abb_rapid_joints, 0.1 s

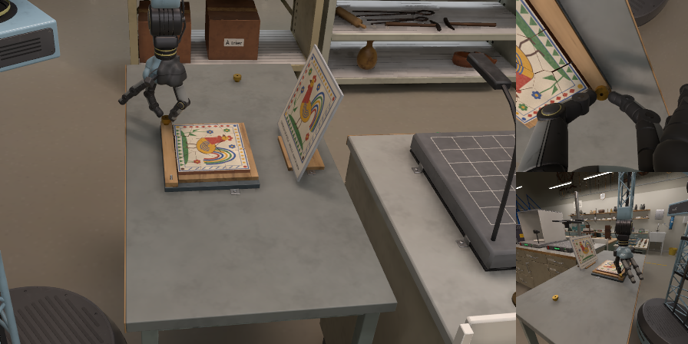R joints -7 61 1 119 -53 1 -54, 558 69 68, 0 0 -100, -40 91 0, 19, tips 0 -21 176, 30 126 155, 0 21 178, -30 126 155. Torso joints 761. Base. Camera -352 -1253 1013, 57 58 -58, 75 -66 7
MoveAbsJ [-7.2,60.9,0.8,118.7,-52.5,1.0,-53.7], vmax, fine, tool0;
g_MoveTo 18.9;
Set_thumb [0.0,-21.4,175.5];
Set_index [30.3,125.9,155.5];
Set_middle [0.0,20.8,177.5];
Set_ring [-30.3,126.4,155.3];
Set_torso [760.7];
Set_base [0.0,0.0,0.0];

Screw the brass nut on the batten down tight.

MoveAbsJ [-7.3,60.9,0.8,118.7,-51.4,1.0,-52.7], vmax, fine, tool0;
g_MoveTo 18.5;
Set_thumb [0.0,-21.4,173.5];
Set_index [30.3,126.0,155.4];
Set_middle [0.0,20.6,177.6];
Set_ring [-30.3,126.5,155.2];
Set_base [-0.1,0.0,0.0];
